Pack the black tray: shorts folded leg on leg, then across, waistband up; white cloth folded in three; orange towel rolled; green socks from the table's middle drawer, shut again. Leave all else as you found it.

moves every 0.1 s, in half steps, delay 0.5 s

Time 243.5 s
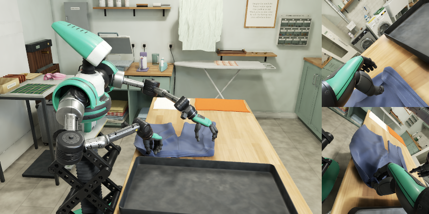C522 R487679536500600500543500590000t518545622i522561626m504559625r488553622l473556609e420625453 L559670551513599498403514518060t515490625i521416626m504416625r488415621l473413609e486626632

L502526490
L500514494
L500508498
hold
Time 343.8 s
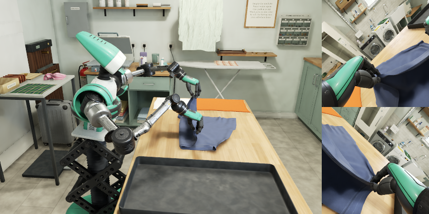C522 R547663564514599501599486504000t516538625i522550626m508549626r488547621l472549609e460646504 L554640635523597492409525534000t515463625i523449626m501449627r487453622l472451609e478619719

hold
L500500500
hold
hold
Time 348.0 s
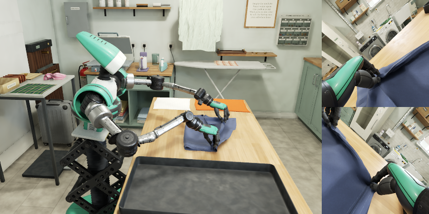C522 R569679557526597501597474504000t516538625i522550626m508549626r488547621l472549609e463653509 L599677626532594488412534533000t515463625i523449626m501449627r487453622l472451609e495635691

R512504498 L518506500500496498500
R512504498 L522510498500494498500
R514504496 L524510500
R514504496 L522510498500496498500
R512504498 L518506500500496498500e506496476
R508502500 L514506500500496498500
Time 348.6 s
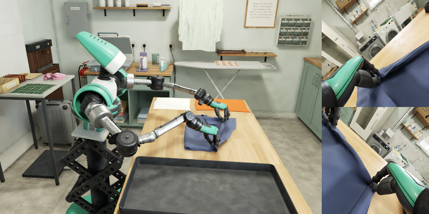C522 R570679557526597501597474504000t516538625i522550626m508549626r488547621l472549609e463653510 L600677626532594488412535533000t515463625i523449626m501449627r487453622l472451609e495635690

hold
R500502498
hold
hold
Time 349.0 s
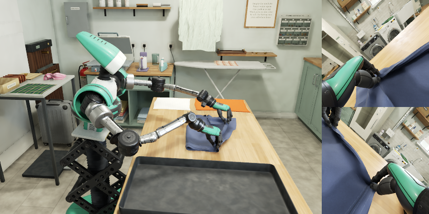C522 R573680556526597501597474504000t516538625i522550626m508549626r488547621l472549609e465653512 L605679626534593489411535530000t515463625i523449626m501449627r487453622l472451609e497636684

hold
L502498500t504465483i496520491m504511494l500499500
L504496500t502480491i498507497m503501497r499491501l498492502
L506494498t500507499i499485501m500481500r498473503l497478502
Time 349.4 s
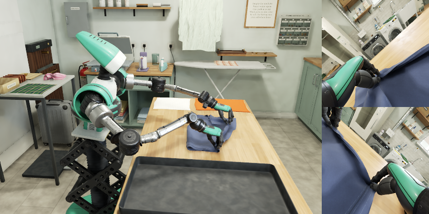C522 R574681556526597501597474504000t516538625i522550626m508549626r488547621l472549609e465653512 L607680626534593489411536529000t515463625i523449626m501449627r487453622l472451609e497636682

L506492498t499525500i499475500m499473499r498466501l500471500
L506492498t499530500i499474499m500478499r501479499l501478499
L506492498t500522500m501487499r502492498l502488499
L508492500498500498500t500508499i500491499m501494499r502496498l502493499
L508492500t500501500
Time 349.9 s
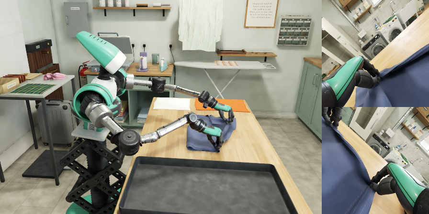C522 R574681556526597501597474504000t516538625i522550626m508549626r488547621l472549609e465653512 L608679626534593489411536528002t515461624i522446626m504444626r486442623l470442611e497636682

L506494500t500499500m500498500l501497499
L506494498
L504494498
L504496498
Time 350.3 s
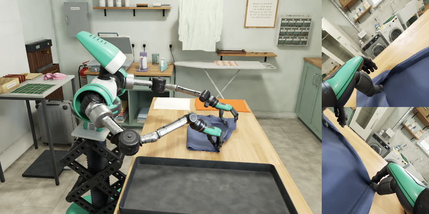C522 R574681556526597501597474504000t516538625i522550626m508549626r488547621l472549609e465653512 L609678625535593489411537528054t515489624i521420625m504420625r487421622l472419610e498635680

L502496500
hold
hold
hold
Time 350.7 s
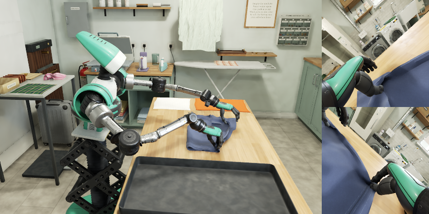C522 R574681556526597501597474504000t516538625i522550626m508549626r488547621l472549609e465653512 L610677625535593489412537528055t515488624i521418625m504418625r488418621l473416609e498635678

L498484500
L498466502502498500500
L496448504502496502500
L490444504502496504500
L486452504500496506500
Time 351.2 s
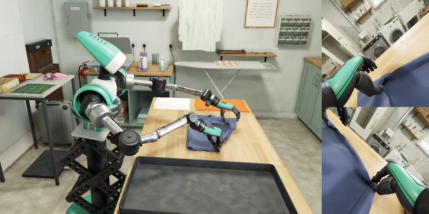C522 R574681556526597501597474504000t516538625i522550626m508549626r488547621l472549609e465653512 L611676625535593489412537528055t515488624i521418625m504418625r488418621l472416609e498635678

L484470504502496506500
L480486506502494508500
L474496506502494510500
L464500508502494510500e494488530
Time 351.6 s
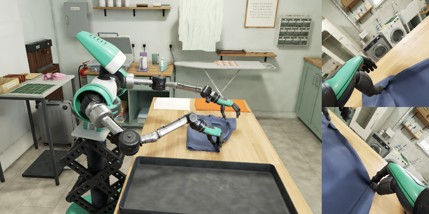C522 R574681556526597501597474504000t516538625i522550626m508549626r488547621l472549609e465653512 L610668626534593490411536527055t515488624i521418625m504418625r488418621l472416609e498631680

L456500510502496510500e492488538
L448502510502496510500e490490542
L442504510502496512500
R500498500 L436506512502494512500
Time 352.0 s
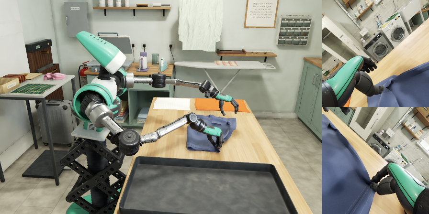C522 R574681556526597501597474504000t516538625i522550626m508549626r488547621l472549609e465653512 L606664627530595492408531524055t515488624i521418625m504418625r488418621l472416609e498628683

L434506512504496510500
L442508510502496508500
L456506508502498508500
L476504504
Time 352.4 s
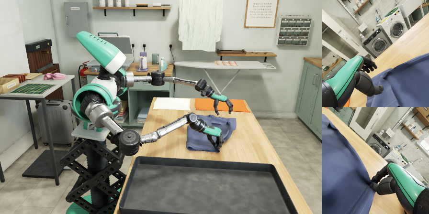C522 R574681556526597501597474504000t516538625i522550626m508549626r488547621l472549609e465653512 L595665629523597494405524521055t515488624i521418625m504418625r488418621l472416609e495627691

hold
hold
hold
hold
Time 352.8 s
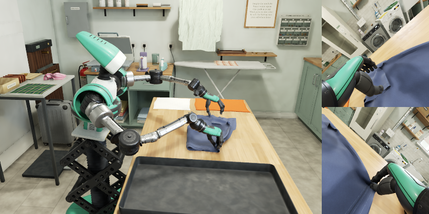C522 R574681556526597501597474504000t516538625i522550626m508549626r488547621l472549609e465653512 L584666631519598496404519518055t515488624i521418625m504418625r488418621l472416609e493627698

L500506500
L502516502500498502500
L502528502500498504500
L502534502500498506500
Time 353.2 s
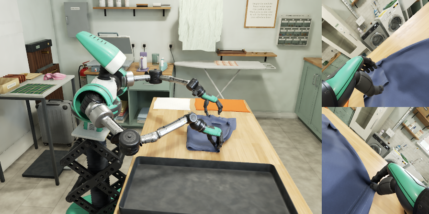C522 R574681556526597501597474504000t516538625i522550626m508549626r488547621l472549609e465653512 L582667631517599497403517519055t515488624i521418625m504418625r488418621l472416609e492627700

L502538500502498506500
L502538502502496506500e504506490
L502538502502498506500e504506490
L502536504500498506500e504508492
L502530502500498506500
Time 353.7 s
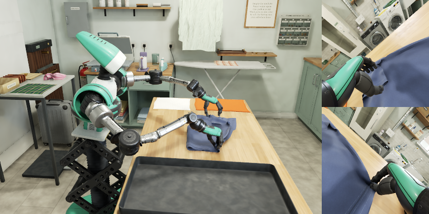C522 R574681556526597501597474504000t516538625i522550626m508549626r488547621l472549609e465653512 L583670632516599497403516518055t515488624i521418625m504418625r488418621l472416609e492628699

L502522502
hold
L500502500
hold
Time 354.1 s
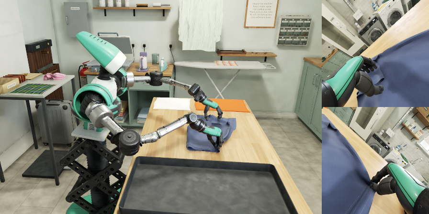C522 R574681556526597501597474504000t516538625i522550626m508549626r488547621l472549609e465653512 L583678632511599499402511516055t515488624i521418625m504418625r488418621l472416609e493630697

hold
hold
Lt500494500i500505500m500505500r500505500l500505500
hold
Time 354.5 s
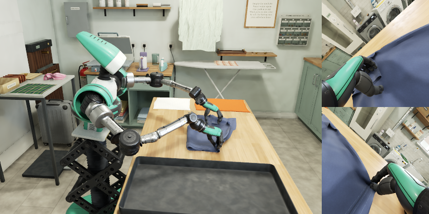C522 R574681556526597501597474504000t516538625i522550626m508549626r488547621l472549609e465653512 L583682632509600499402509515055t515488624i521418625m504418625r488418621l472416609e494631696

Li500505500m500505500r500505500l500505500
Lt500496500i500505500m500505500r500505500l500505500
Lt500496500i500505500m500505500r500505500l500505500
Li500505500m500505500r500505500l500505500
Lt500496500i500505500m500505500r500505500l500505500
Lt500496500i500505500m500505500r500505500l500505500
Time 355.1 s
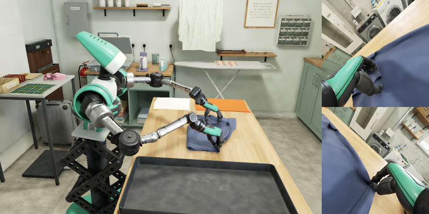C522 R574681556526597501597474504000t516538625i522550626m508549626r488547621l472549609e465653512 L584682632509600499402509515046t515484624i521422625m504423625r488422622l472420609e494631696

Lt500496500i500505500m500505500r500505500l500505500
Lt500496500i500505500m500505500r500505500l500505500
Lt500496500i500505500m500505500r500505500l500505500
Lt500496500i500505500m500505500r500505500l500505500
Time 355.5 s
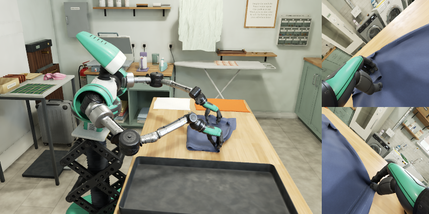C522 R574681556526597501597474504000t516538625i522550626m508549626r488547621l472549609e465653512 L584682632509600499402509515036t515480624i521428625m504429625r488428622l472426609e494631696

Lt500496500i500505500m500505500r500505500l500505500
Lt500495500i500505500m500506500r500505500l500505500
Lt500495500i500505500m500506500r500505500l500505500
Lt500495500i500506500m500506500r500505500l500506500
